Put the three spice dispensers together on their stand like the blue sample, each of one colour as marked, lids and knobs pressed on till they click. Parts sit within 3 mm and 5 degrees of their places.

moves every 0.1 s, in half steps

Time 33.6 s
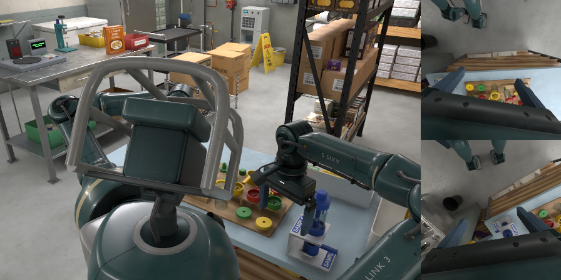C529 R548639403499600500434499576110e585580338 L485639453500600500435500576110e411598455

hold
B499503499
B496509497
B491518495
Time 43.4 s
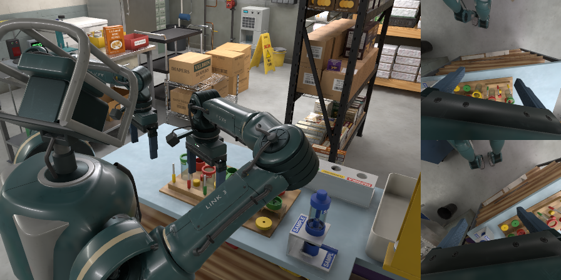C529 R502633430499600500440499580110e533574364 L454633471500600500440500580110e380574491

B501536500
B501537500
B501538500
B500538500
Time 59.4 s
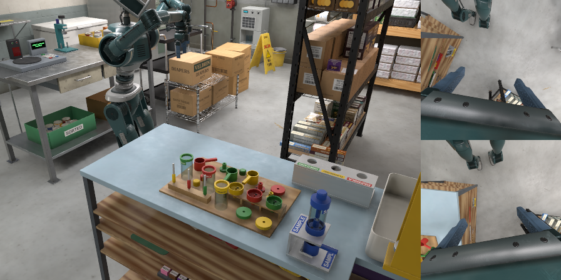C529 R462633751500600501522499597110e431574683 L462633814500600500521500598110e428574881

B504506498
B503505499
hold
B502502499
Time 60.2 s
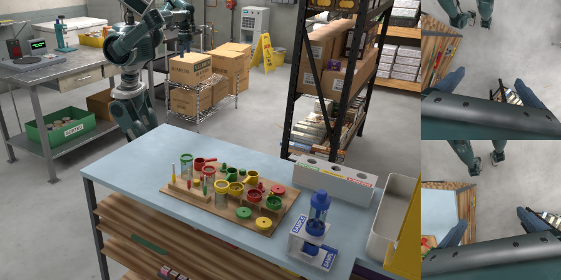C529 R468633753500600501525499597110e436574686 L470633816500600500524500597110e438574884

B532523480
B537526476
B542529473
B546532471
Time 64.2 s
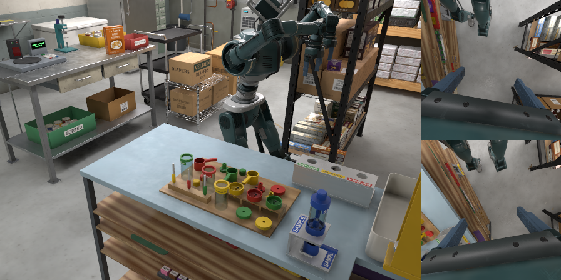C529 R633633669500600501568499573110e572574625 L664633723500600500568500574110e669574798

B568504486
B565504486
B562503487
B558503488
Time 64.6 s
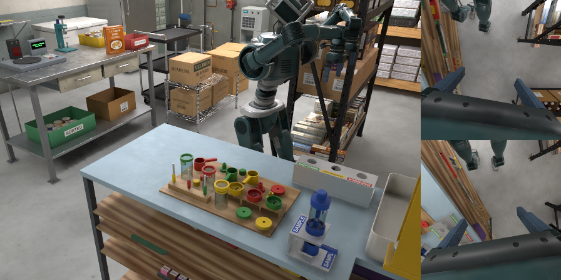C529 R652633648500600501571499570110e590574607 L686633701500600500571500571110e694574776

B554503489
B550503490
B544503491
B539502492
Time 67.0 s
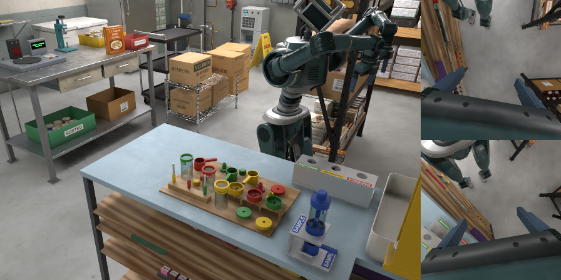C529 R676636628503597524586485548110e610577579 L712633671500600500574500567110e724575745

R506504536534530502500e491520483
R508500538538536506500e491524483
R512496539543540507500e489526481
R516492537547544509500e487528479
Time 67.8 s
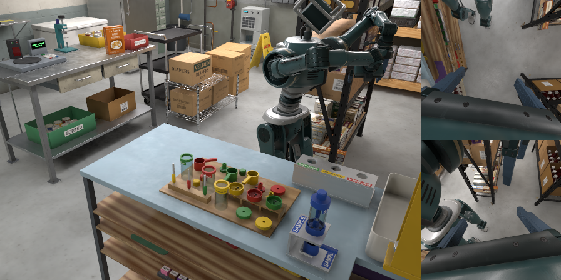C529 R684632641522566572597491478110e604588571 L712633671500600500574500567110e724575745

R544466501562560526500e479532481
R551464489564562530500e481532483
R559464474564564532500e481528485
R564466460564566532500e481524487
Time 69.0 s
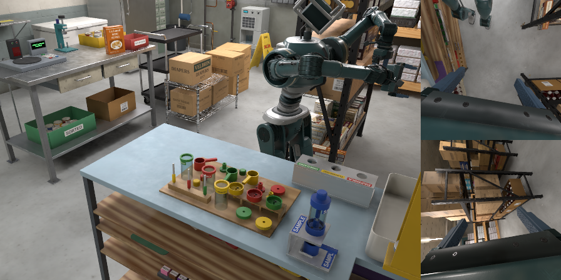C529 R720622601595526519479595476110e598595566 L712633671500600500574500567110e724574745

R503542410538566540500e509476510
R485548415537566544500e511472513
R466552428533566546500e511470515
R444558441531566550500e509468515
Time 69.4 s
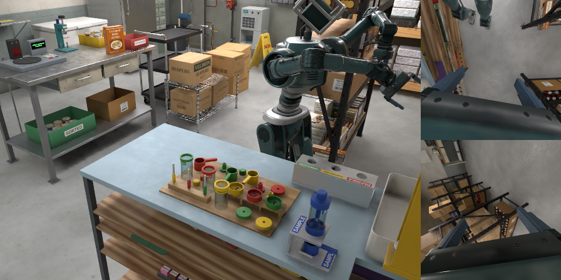C529 R715633584582555486448583520110e600590569 L712633671500600500574500567110e724575745

R425558452531564554500
R408556469529562556500
R391550488528560560500
R378538507526558565500e511466521
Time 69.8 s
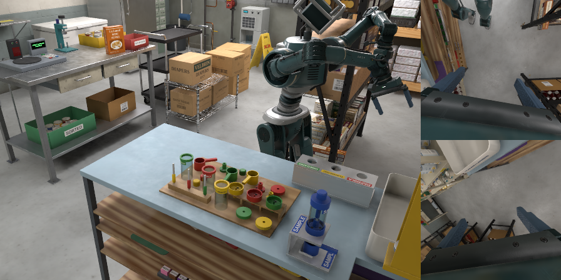C529 R694644579541587473438548562110e601584572 L712633671500600500574500567110e724574745

R369520524524554567500e510462525
R360500538524550569500e507464524
R357480553524548571500e503470520
R355458559526546573500e499474516
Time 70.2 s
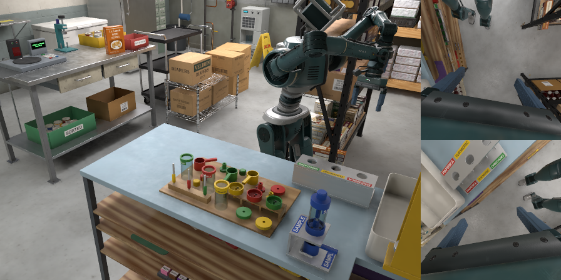C529 R664643588484598486453505588110e602576577 L712633671500600500574500567110e724574745

R357436559528546570500e487482509
R366420538530554560500e459502488
R392438498524558537500e432530466
R428476462515560509500e413554453
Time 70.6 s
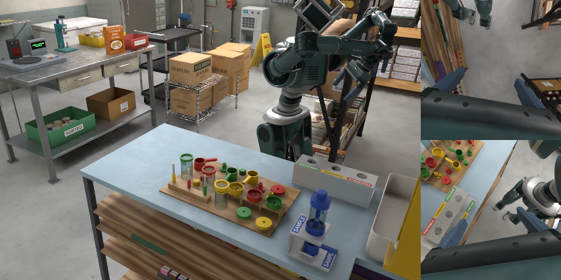C529 R639629593453586518493476597110e593576574 L712633671500600500574500567110e724575745

R452510441506560494500e409566455
R462528434499558488500e408570465
R462534434497560486500e406570478
R458536434495562486500e403566490
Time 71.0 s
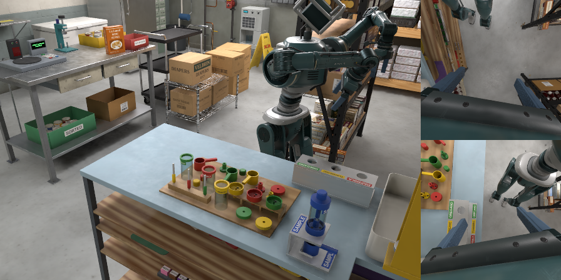C529 R630635579474589536535474590110e573591567 L712633671500600500574500567110e724575745

R450538433495562490500e406564500
R444540435496562494500e410564507
R438540440496564496500e407558520
R431540444496566498500e408556530
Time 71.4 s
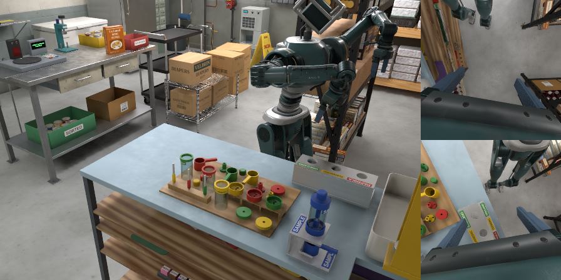C529 R617644565496591541572474565110e553604568 L712633671500600500574500567110e724574745

R425540448496564500500e412552537
R419540453496564504500e418546543
R413538459496562506500
R410536465496562506500
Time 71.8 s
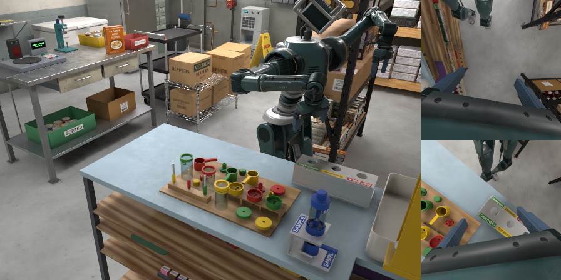C529 R599652555513592537594478524110e535614577 L712633671500600500574500567110e724574745

R406534470496560508500
R402532476497560510500
R401530482497558510500
R399526488495556512500e446512567
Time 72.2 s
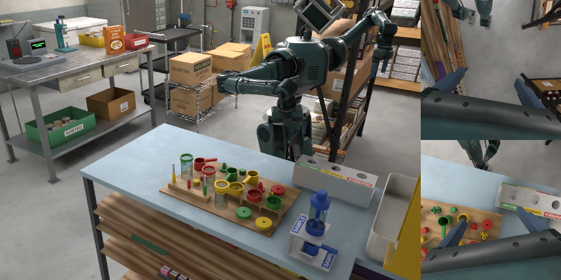C529 R577659550521594527597484481110e521620591 L712633671500600500574500567110e724574745

R399522494495554512500
R400518500497552514500
R402514504497550514500
R404510508497546512500
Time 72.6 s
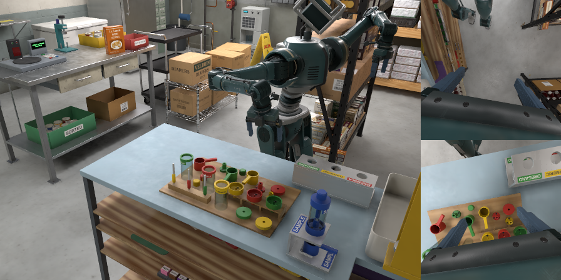C529 R556663550519597516583492445110e512621605 L712633671500600500574500567110e724575745

R409506511497544512500e474494564
R413504515497542514500e478488561
R417502517495540514500e481490559
R423498521495536512500e485488553
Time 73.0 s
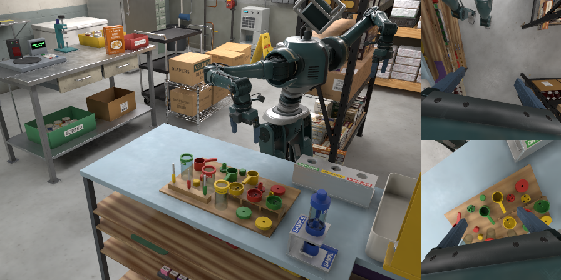C529 R539664553515598509566497425110e507620618 L712633671500600500574500567110e724574745

R427496522497534512500
R433494522497530512500
R439494520497528510500
R447494519497526510500
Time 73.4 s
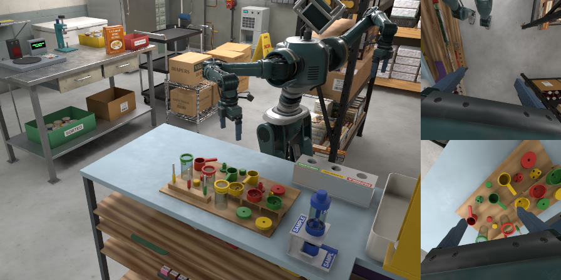C529 R523662559507600503544500410110e505618628 L712633671500600500574500567110e724574745

R453494519497522510500
R459492518498518508500
R465492516498516506500
R471494514498514506500
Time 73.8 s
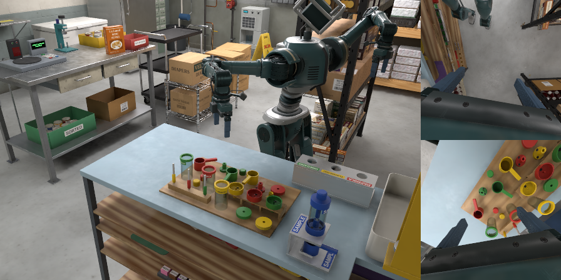C529 R514661562502600501531500405110e505616635 L712633671500600500574500567110e724574745

R479496511498510504500
R487498509498506502500
R492498504
R496498500500502502500
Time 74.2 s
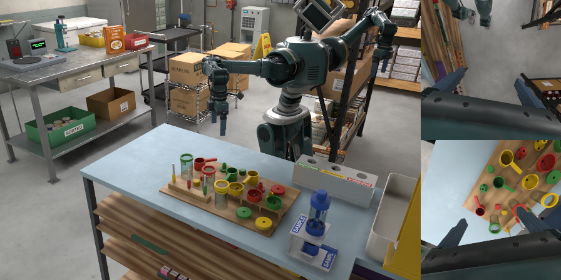C529 R511660564500600500527500404110e505616638 L712633671500600500574500567110e724574745

R500500500
hold
hold
R497528516500500498460
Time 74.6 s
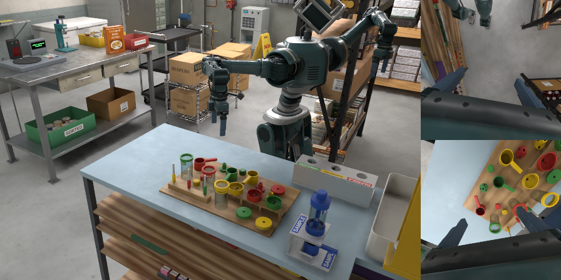C529 R511660564500600500527500404110e505616637 L712633671500600500574500567110e724574745

R492558533500498498460
R489578545500498498460
R489586551498498498460
R489590551498500500460
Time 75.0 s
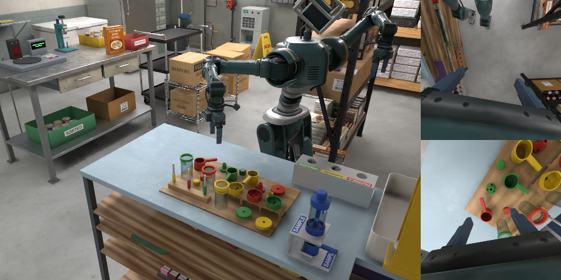C529 R509678574501600499528499404079e505619647 L712633671500600500574500567110e724574745

R491588547500500500467
R494578534e504494526
R495564522500500498500e502484508
R499536510
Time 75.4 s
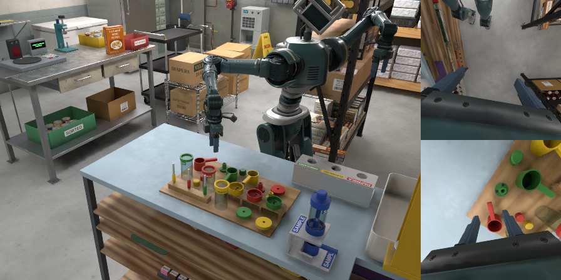C529 R508693581501600499528499404051e506620653 L712633671500600500574500567110e724575745

hold
R500500500
hold
hold
hold
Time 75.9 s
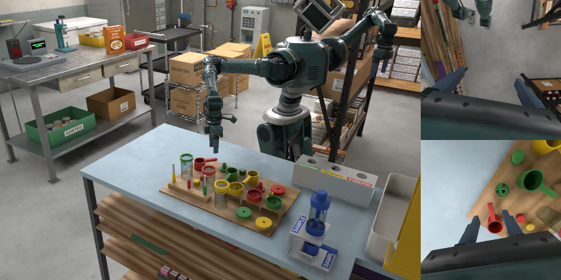C529 R508694581501600499528499404051e506620653 L712633671500600500574500567110e724574745

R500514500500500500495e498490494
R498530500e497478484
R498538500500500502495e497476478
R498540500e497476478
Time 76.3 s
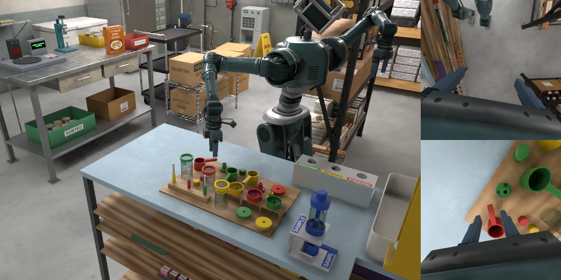C529 R507700581500600499528499404042e505616650 L712633671500600500574500567110e724574745

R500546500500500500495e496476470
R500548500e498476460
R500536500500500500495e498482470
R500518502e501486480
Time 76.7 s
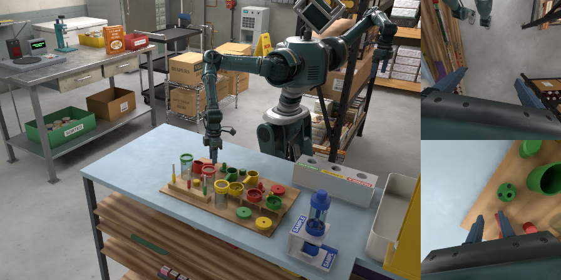C529 R507708581500600499528499404032e505612643 L712633671500600500574500567110e724574745

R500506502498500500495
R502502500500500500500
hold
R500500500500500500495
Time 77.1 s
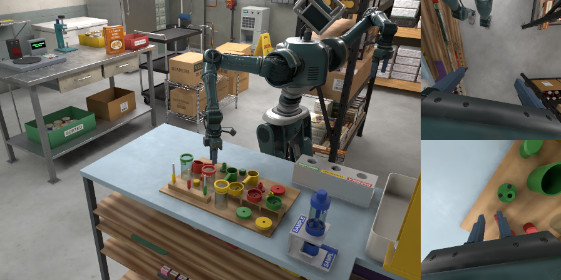C529 R507709581500600499527499404023e505611642 L712633671500600500574500567110e724575745

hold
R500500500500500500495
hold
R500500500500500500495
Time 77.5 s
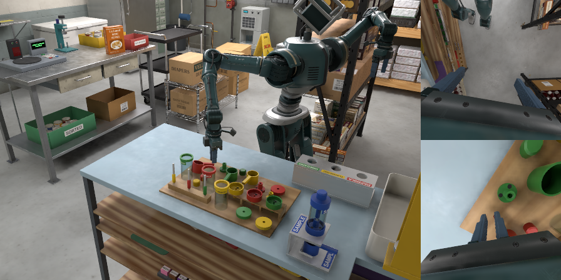C529 R507709581500600499527499404013e505611642 L712633671500600500574500567110e724575745

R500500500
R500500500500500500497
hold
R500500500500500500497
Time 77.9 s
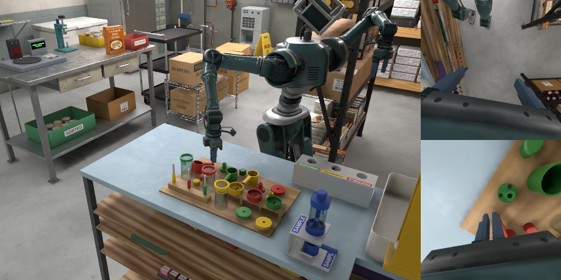C529 R507709581500600499527499404004e505611642 L712633671500600500574500567110e724575745

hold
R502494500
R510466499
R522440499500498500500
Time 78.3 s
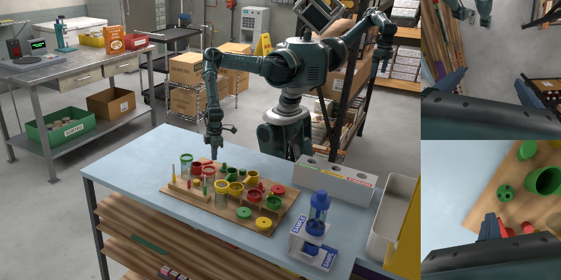C529 R508706581500600499527499404000e505609643 L712633671500600500574500567110e724575745

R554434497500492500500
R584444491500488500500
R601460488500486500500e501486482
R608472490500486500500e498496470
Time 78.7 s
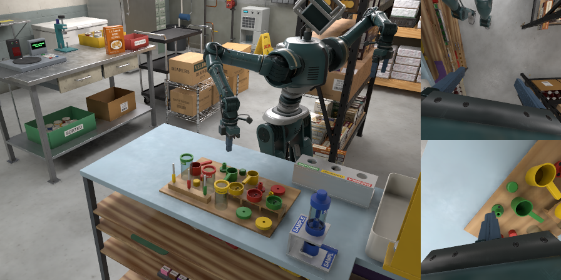C529 R524694579500600499535499406000e506603643 L712633671500600500574500567110e724575745

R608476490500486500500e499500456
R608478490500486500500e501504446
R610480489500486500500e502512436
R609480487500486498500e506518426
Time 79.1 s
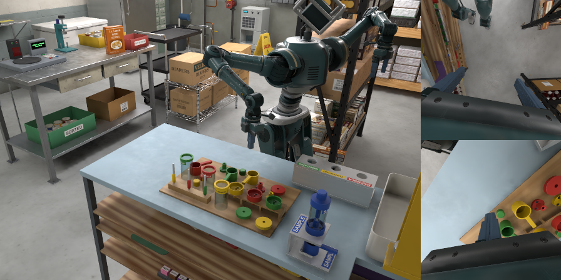C529 R551688576500600499546499411000e506604632 L712633671500600500574500567110e724575745

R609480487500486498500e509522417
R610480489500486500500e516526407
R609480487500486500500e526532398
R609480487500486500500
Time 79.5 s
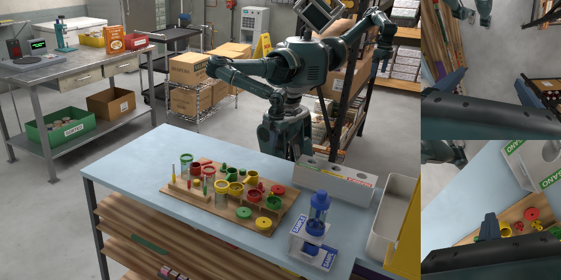C529 R571685574500600499554499416000e510609612 L712633671500600500574500567110e724574745

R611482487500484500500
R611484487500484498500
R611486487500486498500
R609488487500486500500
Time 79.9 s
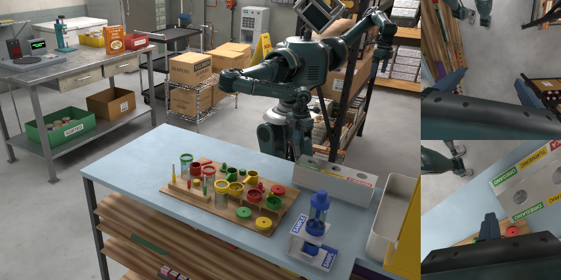C529 R596681571500600499563499422000e523617588 L712633671500600500574500567110e724574745

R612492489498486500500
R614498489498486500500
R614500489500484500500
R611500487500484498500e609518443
